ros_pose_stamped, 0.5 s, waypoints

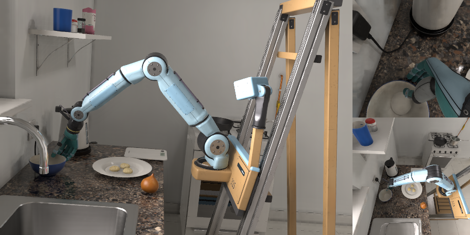R 913 -71 62, 48 43 -77, -7 -85 -52, 24, tips 15 28 124, 21 67 126, 4 67 126, -12 68 122, -28 70 109. Camera 487 1487 600, -6 -98 -20, -99 4 9
pose: {position: {x: 0.9133, y: -0.0707, z: 0.0621}, orientation: {x: -0.934, y: 0.100, z: -0.229, w: 0.254}}
gripper: {position: 0.0244}
thumb: {thumb_x: 0.0150, thumb_y: 0.0276, thumb_z: 0.1242}
index: {index_x: 0.0209, index_y: 0.0666, index_z: 0.1256}
middle: {middle_x: 0.0038, middle_y: 0.0675, middle_z: 0.1255}
ring: {ring_x: -0.0124, ring_y: 0.0681, ring_z: 0.1217}
little: {little_x: -0.0276, little_y: 0.0700, little_z: 0.1091}

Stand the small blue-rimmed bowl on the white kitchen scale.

pose: {position: {x: 0.9140, y: -0.0652, z: 0.0464}, orientation: {x: -0.934, y: 0.100, z: -0.230, w: 0.254}}
gripper: {position: 0.0092}
thumb: {thumb_x: 0.0151, thumb_y: 0.0344, thumb_z: 0.1244}
index: {index_x: 0.0210, index_y: 0.0562, index_z: 0.1256}
middle: {middle_x: 0.0038, middle_y: 0.0576, middle_z: 0.1256}
ring: {ring_x: -0.0124, ring_y: 0.0590, ring_z: 0.1217}
little: {little_x: -0.0278, little_y: 0.0609, little_z: 0.1091}
